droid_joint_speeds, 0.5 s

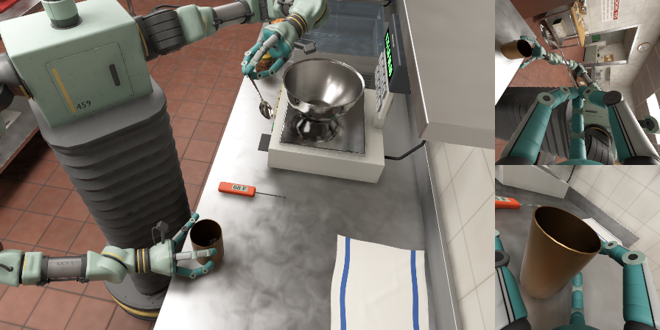R joints 50 30 -96 92 -119 -15 -90, 478 75 65, 33 93 -17, 94 -34 -1, 110, tips 0 -114 126, 33 19 147, -32 18 146. L joints 123 103 -103 119 -48 81 -63, 313 314 439, 23 -93 -27, 40 -17 90, 0, tips 0 9 146, 4 -4 145, -6 -3 146. Torso joints 497. Camera 896 -75 912, -55 36 -76, 55 84 0

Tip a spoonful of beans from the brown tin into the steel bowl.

[0.01, 0.00, 0.00, 0.00, 0.00, 0.00, 0.01, 0.32, 0.000, 0.027, 0.023, -0.010, -0.005, 0.001, 0.008, -0.004, 0.004, 0.00, 0.00, 0.00, 0.00, 0.00, 0.00, 0.00, 0.88, 0.000, 0.000, 0.000, 0.000, 0.000, 0.000, 0.000, 0.000, 0.000, 0.000]
